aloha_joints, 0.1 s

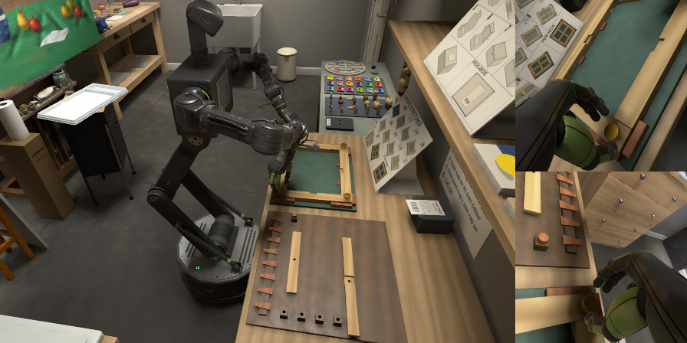R joints 90 27 -114 104 97 -102 -159, 359 -184 79, 0 -1 -100, -55 -84 1, 36, tips 15 21 124, 24 72 125, 6 73 125, -10 40 67, -22 39 60. L joints 46 68 -74 139 34 -59 48, 345 174 81, 0 0 -100, -87 50 0, 36, tips 15 -21 124, 24 -72 125, 6 -73 125, -10 -40 66, -21 -39 60. Torso joints 443. Base. Camera 470 -1186 926, -16 77 -61, 98 18 -3
[0.804, 1.182, -1.289, 2.424, 0.589, -1.027, 0.845, 0.38, 0.015, -0.021, 0.124, 0.024, -0.072, 0.125, 0.006, -0.073, 0.125, -0.010, -0.040, 0.066, -0.021, -0.039, 0.060, 1.563, 0.472, -1.984, 1.822, 1.687, -1.781, -2.778, 0.37, 0.015, 0.021, 0.124, 0.024, 0.072, 0.125, 0.006, 0.073, 0.125, -0.010, 0.040, 0.067, -0.022, 0.039, 0.060, 0.443, 0.000, 0.000, 0.000]

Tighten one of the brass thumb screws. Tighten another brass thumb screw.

[0.801, 1.182, -1.290, 2.419, 0.585, -1.022, 0.844, 0.38, 0.015, -0.022, 0.124, 0.024, -0.072, 0.125, 0.006, -0.073, 0.125, -0.010, -0.040, 0.066, -0.021, -0.039, 0.060, 1.561, 0.470, -1.986, 1.820, 1.685, -1.779, -2.778, 0.37, 0.015, 0.023, 0.124, 0.024, 0.072, 0.125, 0.006, 0.073, 0.125, -0.010, 0.040, 0.067, -0.021, 0.039, 0.060, 0.443, 0.000, 0.000, 0.000]
